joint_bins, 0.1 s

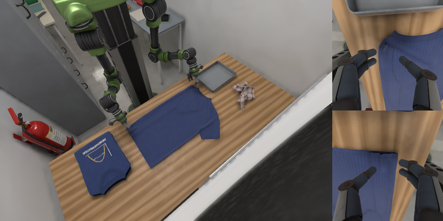R joints 25 -14 132 20 -83 152, 395 -324 96, 1 0 -100, -99 -13 -1, 50, tips 0 -34 145, 12 33 146, -12 33 147. L joints 19 -14 133 17 -82 156, 403 294 96, 1 0 -100, 99 -15 0, 50, tips 0 34 145, 12 -33 147, -12 -33 147. Torso joints 620. Base. Camera 996 -322 1049, -46 26 -85, 60 80 -8

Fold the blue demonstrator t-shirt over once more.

128 128 128 128 128 128 100 128 128 128 128 128 128 128 128 128 128 128 128 128 128 128 100 128 128 128 128 128 128 128 128 128 128 128 128 128
